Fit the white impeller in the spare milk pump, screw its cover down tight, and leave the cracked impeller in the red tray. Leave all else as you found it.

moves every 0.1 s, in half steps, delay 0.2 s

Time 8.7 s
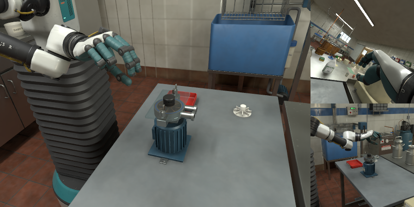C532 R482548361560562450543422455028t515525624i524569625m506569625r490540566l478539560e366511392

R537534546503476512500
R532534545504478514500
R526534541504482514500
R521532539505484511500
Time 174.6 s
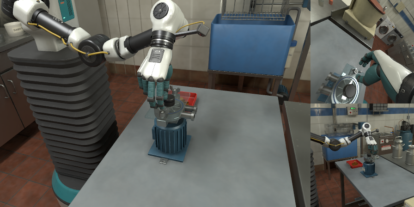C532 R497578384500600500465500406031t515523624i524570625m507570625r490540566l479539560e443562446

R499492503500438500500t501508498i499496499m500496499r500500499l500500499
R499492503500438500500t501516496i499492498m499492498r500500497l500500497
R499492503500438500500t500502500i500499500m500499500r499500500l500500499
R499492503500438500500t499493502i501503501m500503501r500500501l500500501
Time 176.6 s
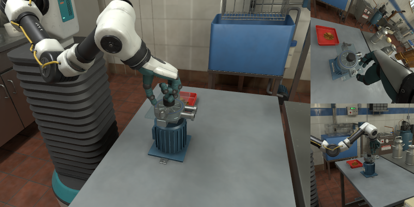C532 R497578384500600500590500544028t515525624i524568625m506569625r490540566l478539559e422561417

R497502504498448501500
R497500504498460501500
R497498504500476500500
hold
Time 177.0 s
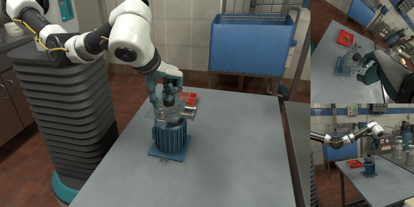C532 R497579383500600500563500577028t515525624i524568625m506569625r490540566l478539559e431548418

R495498504
hold
hold
hold
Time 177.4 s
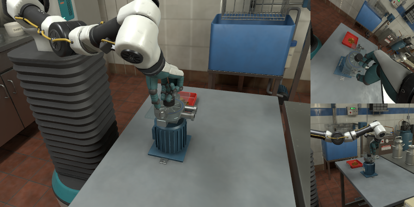C532 R497579383500600500555500584028t515525624i524568625m506569625r490540566l478539559e434542418

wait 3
R495494504
hold
R495496504
hold
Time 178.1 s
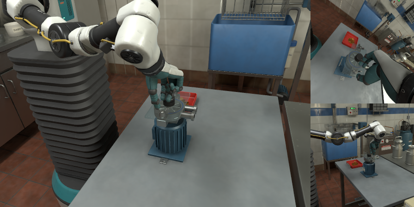C532 R497579383500600500555500584028t515525624i524568625m506569625r490540566l478539559e433543418

hold
R495514504t500494500i500506500m500506500
R495532504t500492500i500508500m500508500
R495536504
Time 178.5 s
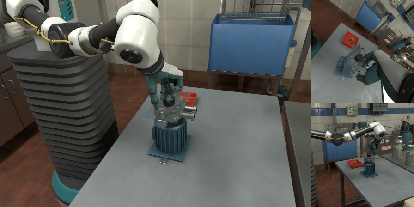C532 R497579384500600500555500584028t515525624i524568625m506569625r490540566l478539559e433543418

R497528504t500506500i500496500m500495500
R497516504t501507500i500496500m500495500
R497504504i500496500m500495500
Rt500505500i500496500m500495500
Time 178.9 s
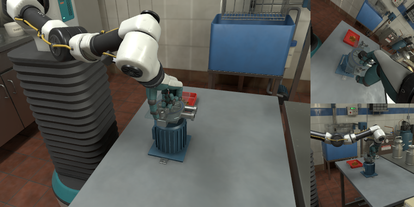C532 R497587383500600500555500584036t515521625i524573625m506573625r490540566l478539559e433546418

R498496505t500504500
Rt500504500i500496500m500495500
Rt500504500i500496500m500495500
Rt500504500i500496500m500495500
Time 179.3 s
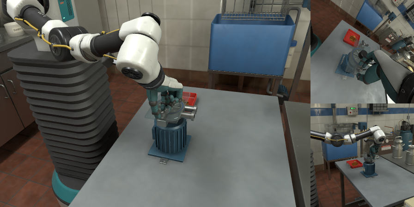C532 R497588383500600500555500584024t515528624i524568625m506567625r490540566l478539559e433546419

R495496504t500504500i500496500m500495500
Rt500504500i500496500m500495500
Rt500504500i500496500m500495500
Rt499500500i500496500m500500499
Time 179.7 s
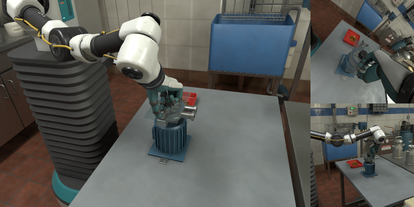C532 R497588384500600500555500584015t515532625i524563625m506561625r490540566l478539559e433546419

Ri500496500m500501499
Rt500500499i500495500
Ri500495500
R497496504t501506498i499498499m500498499
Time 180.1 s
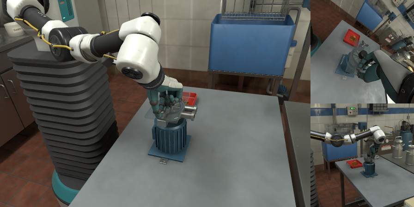C532 R497588384500600500555500584013t515532625i524559625m506561625r490540566l478539559e433546419

R497500504498514501500t501516495i498494497m500493497r500500498l501500498
R497502504497532499500t502523492i497490496m499489496r500500497
R497502504499550498500t503525490i497488495m499488495l501500497
R499502503500562500500t504526489i498488495m499487494r500500497l501500497
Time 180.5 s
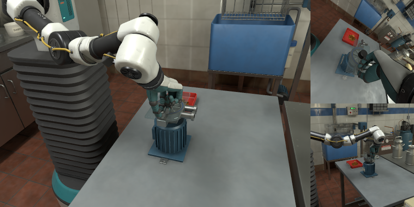C532 R497588384499600499561501579009t514535624i524557625m506561625r490540565l479539559e431549418

R499502503502570499500r500500497
R499500503502572499500i498488495l500500498
R499500503500572500500r500500497l500500498
R499500503500572500500
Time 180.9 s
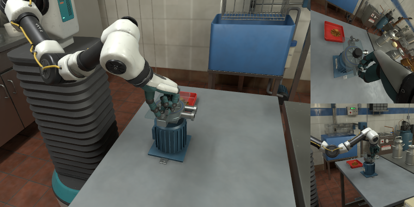C532 R497588384500600500590500544007t514536623i524556625m506561625r490540561l479539555e420564418

R498500501500574500500r500501497l500501498
R498500501500574500500
R498500501498574501500
R497500499498572501500t506525490r499501498l500501499
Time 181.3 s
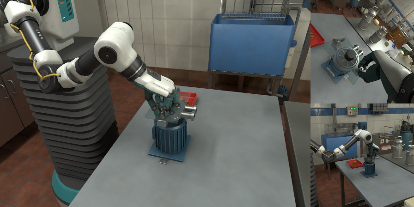C532 R497588384500600500600500491007t513536623i524556625m506561625r490541558l479540553e414575422

R497500499498574501500
R496500497498572501500
R496500497498554501500t510525489i498491496m499484493r500502499l500501499
R494500496498530501500
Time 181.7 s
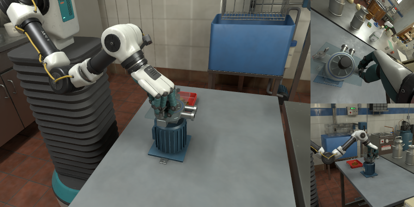C532 R497588385501600500582499442007t510536623i524555624m507563625r490542556l478541552e417581432

R494500496501514502500
Rt512526489i498493497
hold
hold
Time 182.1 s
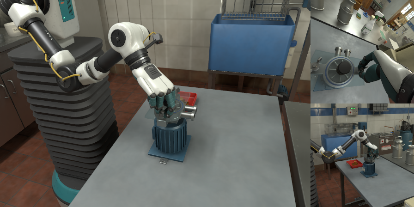C532 R497588385501600500569500428007t511536623i524554624m508563625r490543556l478542551e421581437

R492496497t505515495i499496499m498491497
R492494497t499501500i500499500m500499500
R494492496t499498500i500502500m500502500
Rt499496500i500503500m500503500
R494494496t500490500i501511500m499508500r500499502l500499501
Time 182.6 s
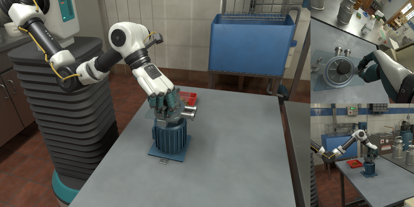C532 R497588385501600500569500428009t513535624i524555625m509564625r490543556l478542551e421581437

Rt501486500i501517500m499512499r500498504l500498504
Rt502490501i500518500m499511499r500497505l501497504
Rt502495500i499509500m497507499r500499506l501499505
R500492504i498501500m498497500
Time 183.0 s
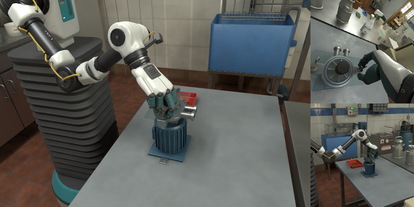C532 R497588384500600500569500427027t513526624i525565625m508572626r490542557l478541552e421581437

R500466504t501500500i499497501r500500504l501500503
R501436506497498499500t501504500m500497500r500499504l500500503
R501438517493484490500i500496500m500496500
R507460532487466482500i500496500m500496500
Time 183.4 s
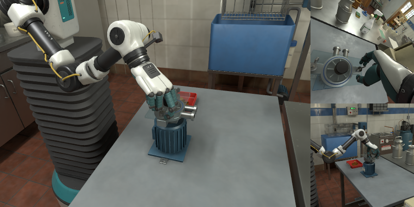C532 R497583384500600500569500427037t514521624i524573625m506574625r490541564l479539558e424578436

R507480537483454479500
R507488537481452478500i500499500m501500500
R507494537478450482500t501508498i499496499m500497499r500501498l501500499
R508496536478450486500t500501500i500498500m500499500r500500499l501500500
